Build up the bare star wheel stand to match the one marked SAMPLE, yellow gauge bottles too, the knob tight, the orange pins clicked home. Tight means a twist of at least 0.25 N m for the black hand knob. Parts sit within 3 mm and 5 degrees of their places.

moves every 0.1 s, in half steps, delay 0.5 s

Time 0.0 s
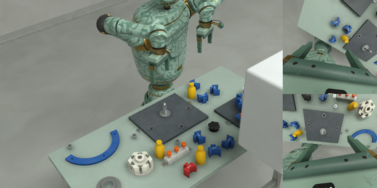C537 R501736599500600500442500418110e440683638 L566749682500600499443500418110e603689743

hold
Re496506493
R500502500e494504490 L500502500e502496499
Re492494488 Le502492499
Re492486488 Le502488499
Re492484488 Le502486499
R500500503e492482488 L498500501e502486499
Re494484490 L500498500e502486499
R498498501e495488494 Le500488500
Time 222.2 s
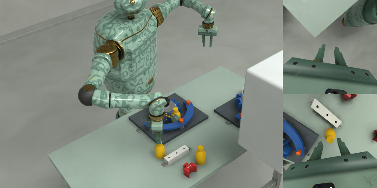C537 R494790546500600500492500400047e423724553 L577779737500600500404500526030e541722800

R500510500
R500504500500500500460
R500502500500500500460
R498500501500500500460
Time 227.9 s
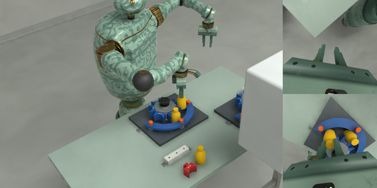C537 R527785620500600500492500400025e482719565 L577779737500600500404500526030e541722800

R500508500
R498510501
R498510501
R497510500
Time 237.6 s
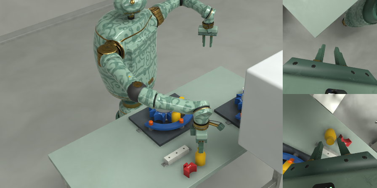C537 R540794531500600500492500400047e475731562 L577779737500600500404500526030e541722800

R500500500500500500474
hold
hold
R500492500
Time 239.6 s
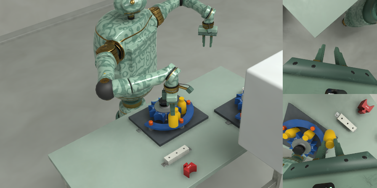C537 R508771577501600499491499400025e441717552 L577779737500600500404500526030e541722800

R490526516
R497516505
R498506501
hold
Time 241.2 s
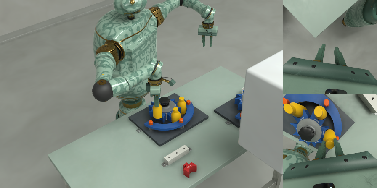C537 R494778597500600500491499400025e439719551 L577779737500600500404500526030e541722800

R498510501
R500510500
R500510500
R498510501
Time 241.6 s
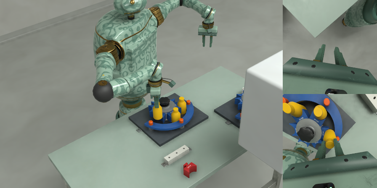C537 R494781597500600500491500400025e440720551 L577779737500600500404500526030e541722800

R497510500
R497510500
R500510500
R500510500
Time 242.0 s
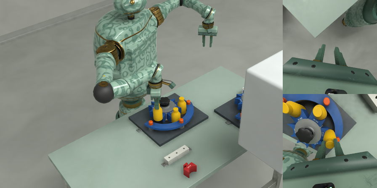C537 R494783597499600500491499400025e440721551 L577779737500600500404500526030e541722800

R500510500
R500510500
R498508501
R498508501
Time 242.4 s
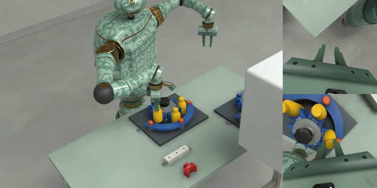C537 R494785597500600499491499400025e440722551 L577779737500600500404500526030e541722800

R498510501
R500510500
R500510500
R500510500
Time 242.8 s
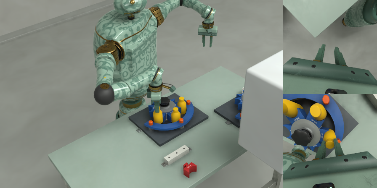C537 R494788597499600499491499400025e440724551 L577779737500600500404500526030e541722800

R498510501
R498510501
R500510500
R500510500
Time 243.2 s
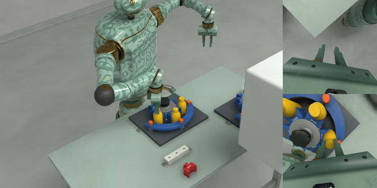C537 R494790597499600499491499400025e440725551 L577779737500600500404500526030e541722800

R498506501
R500498500
hold
hold
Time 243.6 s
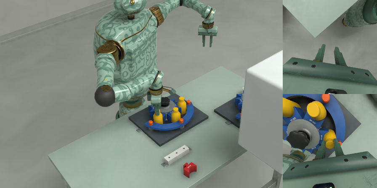C537 R494793597499600499491499400025e440726551 L577779737500600500404500526030e541722800

hold
hold
hold
R498500501500500500510
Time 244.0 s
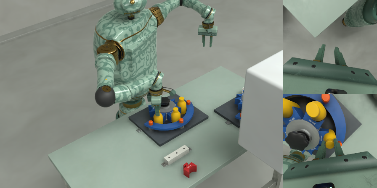C537 R494793597500600499491499400025e441726551 L577779737500600500404500526030e541723800

hold
R498498501
R499492498
R499482498
R496454495
R494426487
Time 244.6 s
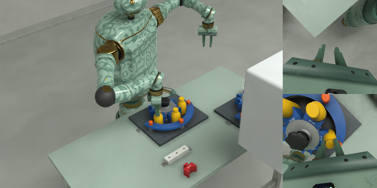C537 R494793597499600499491499400035e441726551 L577779737500600500404500526030e541722800

R482412458
R467410425
R452430399
R446456383
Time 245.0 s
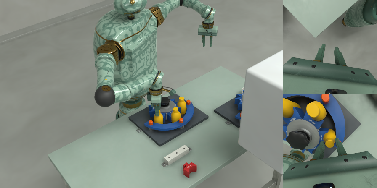C537 R494791597499600499491499400035e439724551 L577779737500600500404500526030e541723800

R444480377
R445492375
R446500383
R450500393
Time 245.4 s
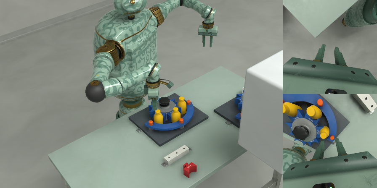C537 R489773586500600500491500400035e422718553 L577779737500600499404500526030e541722800

R463500424
R478500456
R491500481
hold
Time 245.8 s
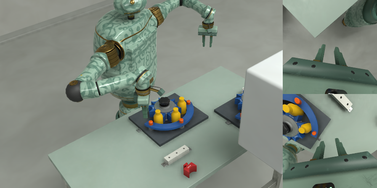C537 R479769564500600501492501400035e408721557 L577779737500600499404500526030e541723800

hold
hold
hold
hold
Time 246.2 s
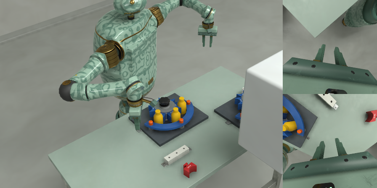C537 R471769548500600501491501400035e401722560 L577779737500600499404500526030e541723800

hold
hold
hold
hold
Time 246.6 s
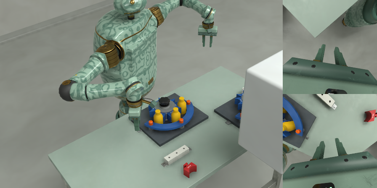C537 R471769547500600500491500400035e401722560 L577779737500600500404500526030e541722800

hold
hold
hold
hold
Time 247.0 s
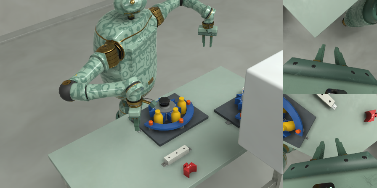C537 R471769547500600500491500400035e401722560 L577779737500600500404500526030e541722800

done
